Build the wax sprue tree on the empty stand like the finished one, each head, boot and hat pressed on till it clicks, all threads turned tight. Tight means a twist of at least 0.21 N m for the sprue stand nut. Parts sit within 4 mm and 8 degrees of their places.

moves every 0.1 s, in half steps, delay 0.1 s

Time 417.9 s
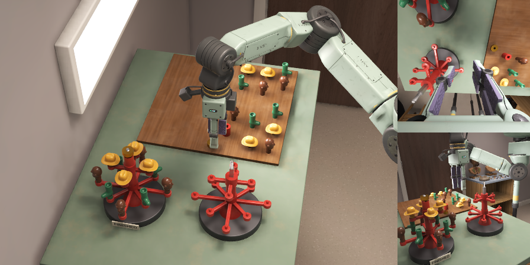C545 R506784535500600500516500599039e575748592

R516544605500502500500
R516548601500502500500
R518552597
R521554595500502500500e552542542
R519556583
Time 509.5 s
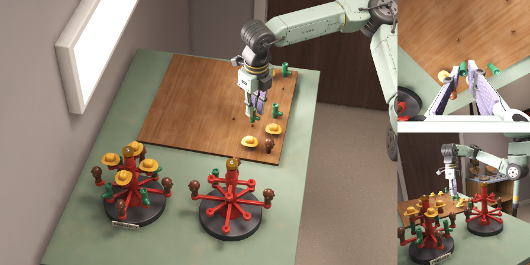C545 R533804576500600500575500566017e616752611

R509432422500508500500
R509436412500508498500e465472483
R509440410500508498500e454486486
R509442408498510500500e455480480
R509444406498512500500e445484478
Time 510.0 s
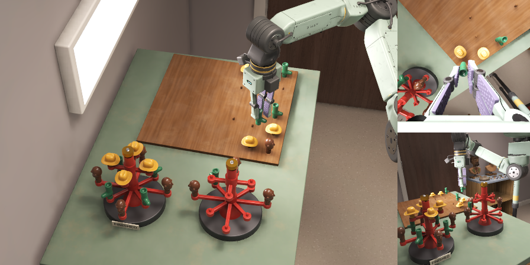C545 R535786554500600501580500560017e607743606

R508450404498512500500e443480472
R504454400498514500500e435478466
R504456400500514498500e433476460
R504458400500512500500e428484455
R500466398500512500500e424490451
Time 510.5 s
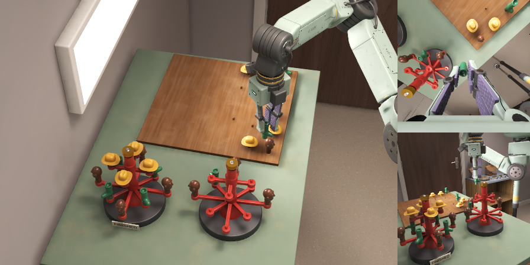C545 R537774528500600501587500550017e590738596

R498474394498514500500e416496445
R494486394498514500500e420492437
R488498395498512500500e420502433
R480518401498512500500e426506433
R469544411498510500500e436512440
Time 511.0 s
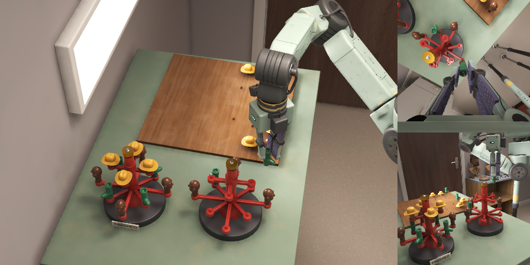C545 R535772500501600501592499539017e569737579

R462566433500508502500e436538456
R462582459498506502500e445556476
R465582479498504502500e464548491
R472566493
R482540501
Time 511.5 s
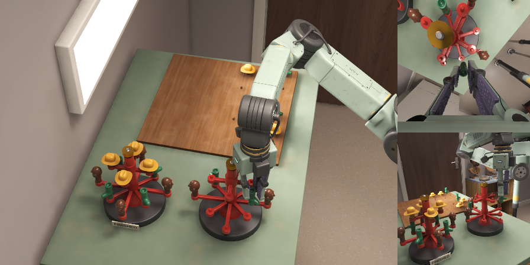C545 R526790489500600500594500534017e557747572

R492518504
hold
R500500500
hold
R500506500
R502516502500502498500
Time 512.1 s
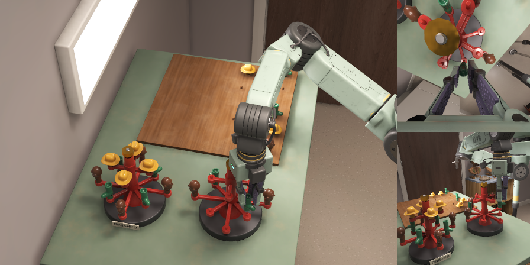C545 R524793490500600500594500535017e557748572

R502522502500504498500
R500520500
R500514500
R500512500
R500508500
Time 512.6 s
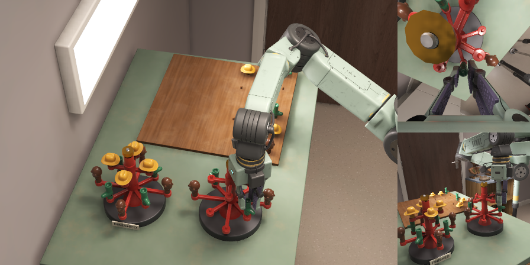C545 R525797490501600500594499533017e556750573

R500504500
hold
hold
R500508500
R500514500
R500520500
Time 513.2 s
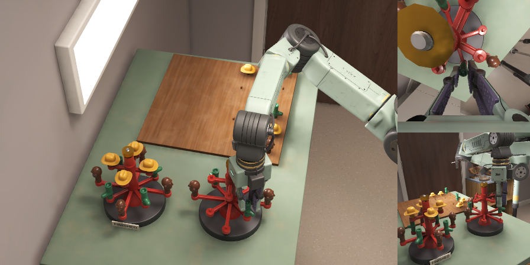C545 R525799490500600500594500533017e556750573

R500528500
hold
R500524500
R500510500
R500496500
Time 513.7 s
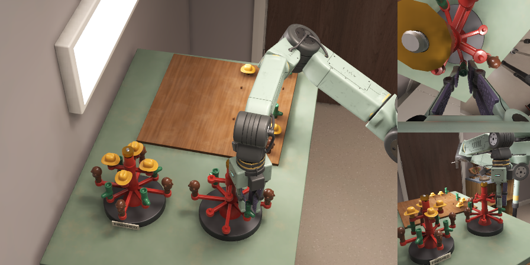C545 R525799490500600500594500533017e556751573

R500494500
hold
hold
R500494500500500500517
hold
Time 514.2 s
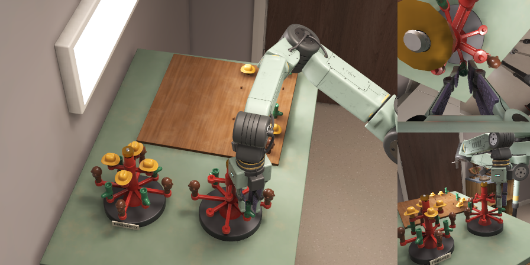C545 R525799490501600500594499533019e556750573

hold
R500500500
hold
hold
R504486498
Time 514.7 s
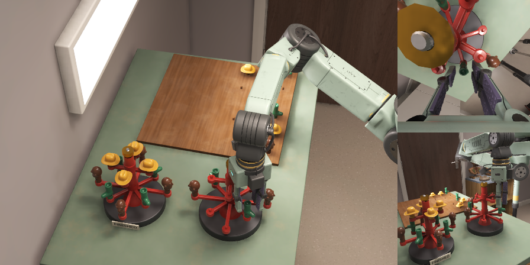C545 R525798490501600500594499533034e556750573

R508464492
R522442501500504500500e510476496
R537426521500506500500e527472517
R544434554500510500500e544476542
R541458584500512500500e560492566
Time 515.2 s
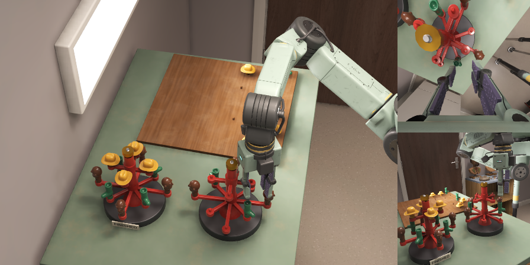C545 R532784494500600500596500529034e562744576

R536482603500514500500e569508581
R530498609500516498500e571520581
R528506613502518498500e575526579
R526514615502518498500e583526575
R524518615500518498500e604508566
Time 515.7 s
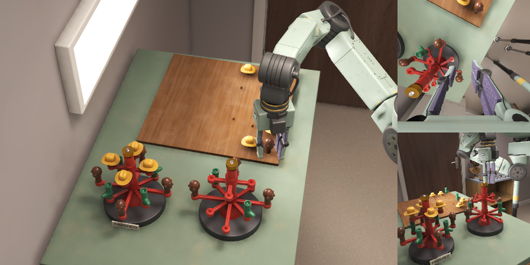C545 R540782522500600500599500515034e582749598

R520522613500518498500e606510558
R520524613502518500500e598520550
R518528609502516500500e603510538
R518530609502516500500e601510530
R518530607502516500500
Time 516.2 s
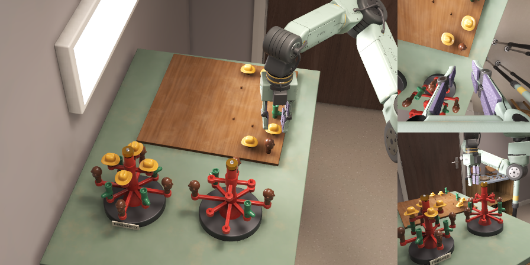C545 R545789552500600500600500499034e610752610

R516534607500516500500e585520519
R514538609500514498500e584506509
R514538605502512500500
R514542601502512500500
R513544591502510500500e556508500
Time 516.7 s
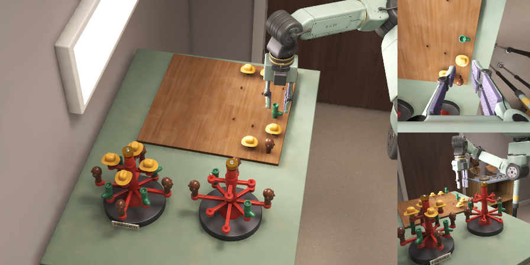C545 R549799580500600499599500486034e630758614

R507542568e542494496
R505530540502502500500
R501516516
hold
hold
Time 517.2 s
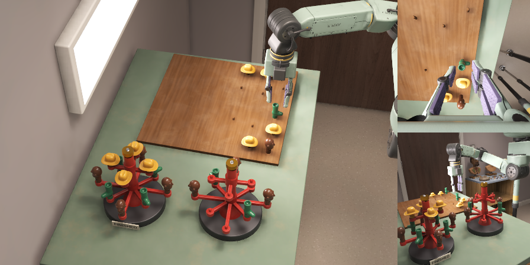C545 R550806590501600500599499484034e636758613

hold
R498516500500508500500
R496532498500516502500
R496536498500512502500
R498530498500506500500
